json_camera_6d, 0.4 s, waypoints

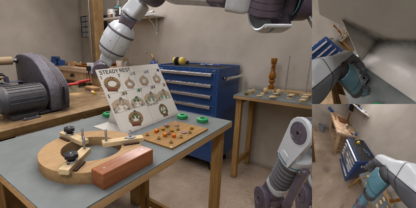R 532 -561 1422, 0 97 24, -5 -24 97, 119, tips 21 -14 152, 30 130 154, 6 130 155. L -164 27 1324, 1 97 25, -92 10 -38, 54, tips 21 -21 153, 33 -95 155, 9 -95 155. Base. Camera 373, 0 -97 -24
{"right": {"position": [0.532, -0.561, 1.422], "rotation": [-0.999, 0.016, -0.049, -0.052, -0.244, 0.968], "gripper": 0.119, "thumb": [0.021, -0.014, 0.152], "index": [0.030, 0.130, 0.154], "middle": [0.006, 0.130, 0.155]}, "left": {"position": [-0.164, 0.027, 1.324], "rotation": [0.396, 0.225, -0.890, -0.918, 0.104, -0.382], "gripper": 0.054, "thumb": [0.021, -0.021, 0.153], "index": [0.033, -0.095, 0.155], "middle": [0.009, -0.095, 0.155]}, "base": [0.000, 0.000, 0.000]}

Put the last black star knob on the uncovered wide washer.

{"right": {"position": [0.532, -0.561, 1.422], "rotation": [-0.999, 0.016, -0.050, -0.052, -0.243, 0.969], "gripper": 0.119, "thumb": [0.021, -0.014, 0.152], "index": [0.030, 0.130, 0.154], "middle": [0.006, 0.130, 0.155]}, "left": {"position": [-0.164, 0.031, 1.325], "rotation": [0.396, 0.226, -0.890, -0.918, 0.103, -0.383], "gripper": 0.052, "thumb": [0.021, -0.024, 0.153], "index": [0.033, -0.094, 0.154], "middle": [0.009, -0.093, 0.155]}, "base": [0.000, 0.000, 0.000]}
